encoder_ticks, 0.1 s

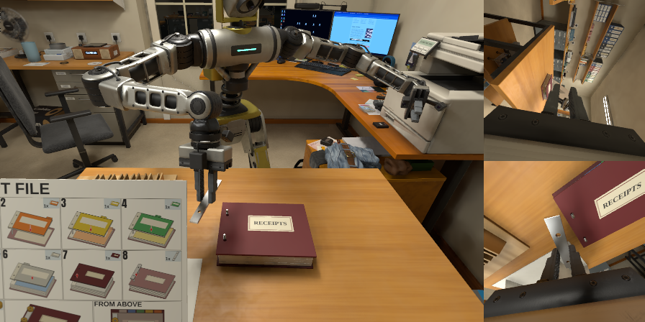R joints 77 57 -80 101 -115 85 -89, 507 -316 924, 28 -16 -95, 72 68 9, 19. L joints 47 74 -61 63 -4 66 -18, 516 417 988, 58 -80 -11, 3 -11 99, 19. Torso joints 405. Base. Camera 954 -458 1327, -74 39 -55, 46 89 1
2929,2702,1134,3193,741,3013,1033,19,2578,2884,1355,2764,2005,2802,1843,19,405,0,0,2048

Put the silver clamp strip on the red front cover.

2931,2633,1103,3148,681,2982,915,0,2577,2885,1355,2765,2005,2801,1842,19,405,0,0,2048
